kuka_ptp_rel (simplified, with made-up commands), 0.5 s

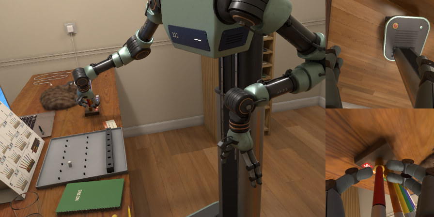R joints -2 47 67 19 -77 40, 332 -690 808, -16 -47 -87, 68 -69 25, 21, tips 0 -20 129, 12 18 131, -12 18 131. L joints -57 14 141 8 -83 101, 130 262 840, 0 0 -100, 0 -100 0, 126, tips 0 75 145, 12 -74 147, -12 -74 147. Torso joints 789. Base. Camera 698 872 1429, -42 -81 -40, -86 50 -9

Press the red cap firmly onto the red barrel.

R: PTP_REL {A1 1.33, A2 -0.70, A3 -3.04, A4 -0.60, A5 1.81, A6 -1.30}
L: PTP_REL {A1 0.07, A2 -1.05, A3 0.22, A4 -0.68, A5 -0.42, A6 -0.78}
SET_base({forward 0.1, left 0.3, turn_left 0.05})
